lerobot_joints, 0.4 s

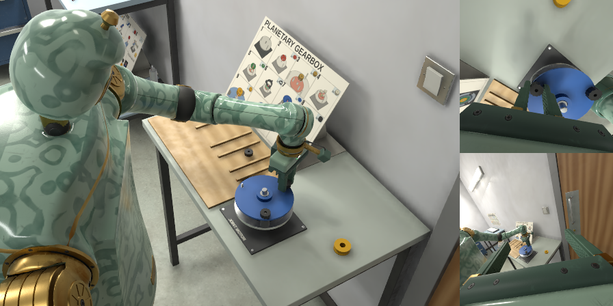R joints 21 60 22 107 -73 87 -64, 413 -331 1319, 39 92 -7, 92 -39 -6, 110. L joints 39 40 -36 93 95 -126 -147, 466 304 908, -1 0 -100, -66 -75 0, 24. Torso joints 397. Base. Camera 256 -589 1867, 5 73 -69, 100 -7 0
{"right_j1.pos": 20.7, "right_j2.pos": 59.6, "right_j3.pos": 22.4, "right_j4.pos": 107.0, "right_j5.pos": -72.7, "right_j6.pos": 86.7, "right_j7.pos": -63.7, "right_grip.pos": 100, "left_j1.pos": 38.7, "left_j2.pos": 39.6, "left_j3.pos": -36.2, "left_j4.pos": 93.5, "left_j5.pos": 94.7, "left_j6.pos": -125.7, "left_j7.pos": -147.0, "left_grip.pos": 22, "t1.pos": 397.1, "forward.pos": 0.0, "left.pos": 0.0, "turn_left.pos": 0.0}

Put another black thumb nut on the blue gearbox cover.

{"right_j1.pos": 20.6, "right_j2.pos": 59.6, "right_j3.pos": 22.5, "right_j4.pos": 107.0, "right_j5.pos": -72.7, "right_j6.pos": 86.7, "right_j7.pos": -63.7, "right_grip.pos": 100, "left_j1.pos": 37.9, "left_j2.pos": 38.9, "left_j3.pos": -35.0, "left_j4.pos": 93.4, "left_j5.pos": 94.3, "left_j6.pos": -126.2, "left_j7.pos": -163.2, "left_grip.pos": 36, "t1.pos": 397.1, "forward.pos": 0.1, "left.pos": 0.0, "turn_left.pos": 0.0}
